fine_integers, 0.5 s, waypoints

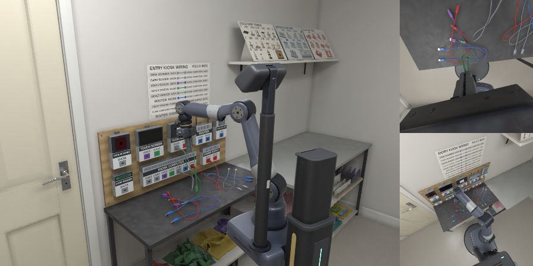R 472 205 328, -13 -6 -99, 43 -90 0, 2. Base. Camera -828 842 820, 85 -46 -27, -48 -88 0
47155,20516,32798,30283,6802,-2176,241,0,0,0

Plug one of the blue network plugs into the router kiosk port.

49549,23382,38138,30457,6905,-1116,0,-1,3,1
